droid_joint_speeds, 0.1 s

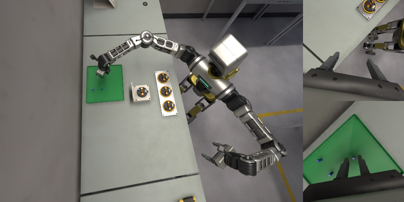R joints 110 49 -121 52 -86 76 61, 570 -514 47, 16 -26 -95, -86 -51 0, 27. L joints 122 74 -96 100 -55 99 -55, 379 306 177, 0 -42 -91, -100 -1 0, 84. Torso joints 297. Base. Camera 700 60 953, -29 -21 -93, -77 63 10

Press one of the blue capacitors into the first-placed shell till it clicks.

[-0.14, -0.02, 0.01, -0.08, 0.01, -0.11, -0.02, 0.75, 0.00, -0.01, 0.00, -0.01, 0.00, 0.00, 0.00, 0.24, -0.001, 0.000, 0.000, 0.00]
